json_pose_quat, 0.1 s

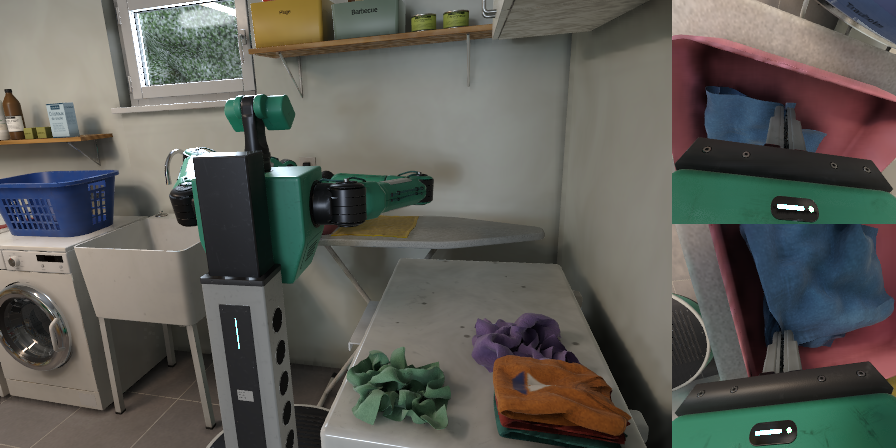R 576 3 58, 29 28 -91, 95 -2 30, 2. L 654 146 78, 0 1 -100, 100 9 0, 3. Base. Camera -1154 -558 551, 93 26 -26, 25 -97 -6
{"right": {"position": [0.576, 0.003, 0.058], "rotation": [0.006, 0.684, 0.700, 0.206], "gripper": 0.002}, "left": {"position": [0.654, 0.146, 0.078], "rotation": [0.002, -0.675, -0.737, -0.002], "gripper": 0.003}, "base": [0.000, 0.000, 0.000]}

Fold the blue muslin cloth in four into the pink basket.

{"right": {"position": [0.577, 0.003, 0.057], "gripper": 0.014}, "left": {"gripper": 0.005}}
